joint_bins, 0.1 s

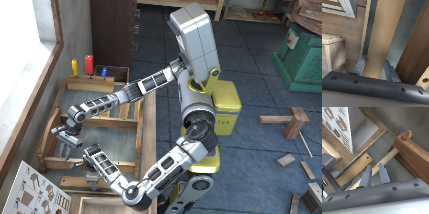R joints 57 -7 -50 50 44 -70 -17, 578 91 125, 26 38 -89, 85 -53 3, 21. L joints 54 34 -77 89 60 -81 53, 440 156 30, 1 1 -100, -2 -100 -1, 49. Torso joints 467. Base. Camera 284 884 1166, -9 -74 -67, -99 2 11

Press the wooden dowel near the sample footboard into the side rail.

128 127 128 125 128 130 127 47 128 128 128 128 128 128 128 91 128 128 128 128
